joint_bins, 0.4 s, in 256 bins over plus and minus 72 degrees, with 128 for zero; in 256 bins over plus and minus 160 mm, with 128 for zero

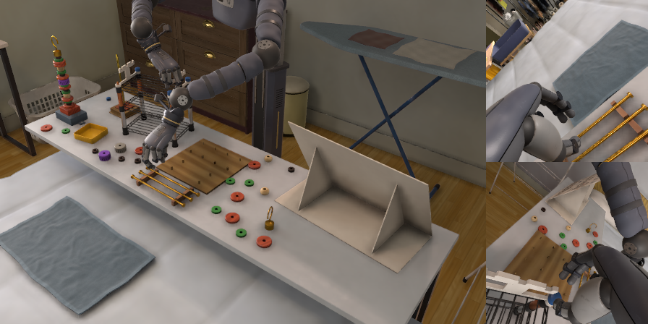R joints 78 -8 -87 57 105 -61 -50, 487 210 253, -1 1 -100, -30 95 1, 28, tips 15 25 124, 24 68 125, 6 69 125, -10 40 66, -21 39 60. L joints 54 49 -69 63 52 -40 34, 660 420 115, 0 0 -100, -99 -17 0, 27, tips 15 -26 124, 24 -68 126, 7 -68 126, -10 -40 66, -21 -39 60. Torso joints 816. Base. Camera 1143 1618 982, -47 -68 -57, -83 56 0

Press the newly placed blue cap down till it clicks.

126 123 125 122 129 130 125 75 128 128 128 128 128 128 128 128 128 128 128 128 128 128 128 128 128 128 128 128 128 128 72 128 128 128 128 128 128 128 128 128 128 128 128 128 128 128 127 128 128 128
